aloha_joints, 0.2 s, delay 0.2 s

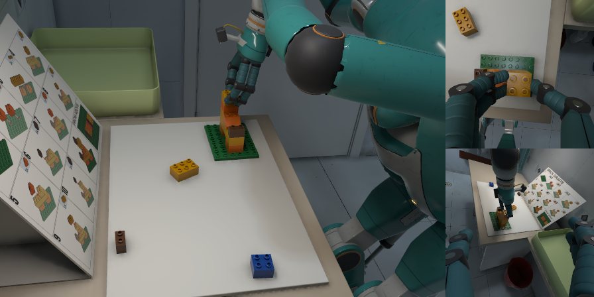R joints -5 60 87 121 -43 88 -145, 290 -392 303, 57 73 -38, 81 -40 42, 126, tips 0 -75 146, 12 74 147, -12 74 147. L joints 129 12 -73 89 -101 97 10, 419 -173 110, 32 1 -95, -5 -100 -3, 25, tips 0 21 145, 12 -22 146, -12 -22 146. Torso joints 356. Base. Camera 695 657 586, -25 -78 -58, -96 26 6
[2.245, 0.213, -1.268, 1.554, -1.760, 1.693, 0.177, 0.20, 0.000, 0.021, 0.145, 0.012, -0.022, 0.146, -0.012, -0.022, 0.146, -0.082, 1.049, 1.519, 2.105, -0.754, 1.541, -2.524, 1.00, 0.000, -0.075, 0.146, 0.012, 0.074, 0.147, -0.012, 0.074, 0.147, 0.356, 0.000, 0.000, 0.000]

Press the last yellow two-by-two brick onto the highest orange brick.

[2.234, 0.206, -1.280, 1.548, -1.763, 1.684, 0.174, 0.08, 0.000, 0.002, 0.138, 0.012, -0.008, 0.142, -0.012, -0.008, 0.142, -0.081, 1.052, 1.517, 2.102, -0.755, 1.541, -2.525, 1.00, 0.000, -0.075, 0.146, 0.012, 0.074, 0.147, -0.012, 0.074, 0.147, 0.356, 0.000, 0.000, 0.000]
